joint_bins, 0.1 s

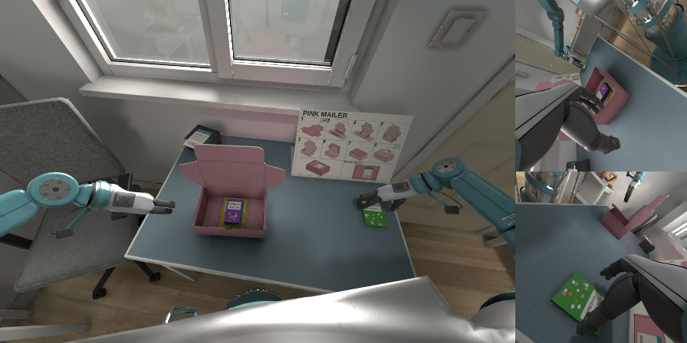R joints 14 57 -15 65 100 -75 -100, 369 -472 47, 0 0 -100, 26 97 0, 96, tips 15 -9 124, 21 101 126, 4 103 125. L joints 47 67 -63 108 99 -47 -84, 422 248 146, 34 -6 -94, 18 98 1, 62, tips 15 -8 125, 21 -86 125, 4 -85 125. Torso joints 326. Base. Camera 135 -11 654, 60 -9 -80, -15 -99 0

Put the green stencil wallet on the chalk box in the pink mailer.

131 124 127 120 126 128 122 255 128 128 128 128 128 128 128 128 128 128 128 128 128 128 128 128 165 128 128 128 128 128 128 128 128 128 128 128 128 128
